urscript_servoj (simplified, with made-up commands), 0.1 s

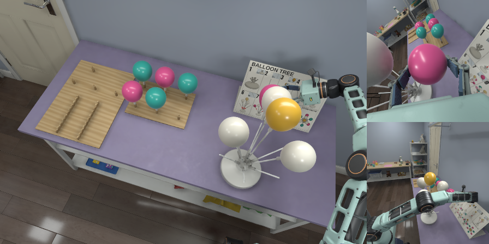R joints 8 55 17 51 44 83 -85, 662 228 329, -9 83 -55, 97 -5 -25, 99. Torso joints 377. Base. Camera -66 442 1225, 48 11 -87, 30 -95 5
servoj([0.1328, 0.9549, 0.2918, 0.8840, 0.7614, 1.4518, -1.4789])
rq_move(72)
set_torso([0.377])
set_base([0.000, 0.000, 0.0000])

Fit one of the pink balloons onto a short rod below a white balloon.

servoj([0.1588, 0.9318, 0.3013, 0.9606, 0.7800, 1.4156, -1.5152])
rq_move(80)
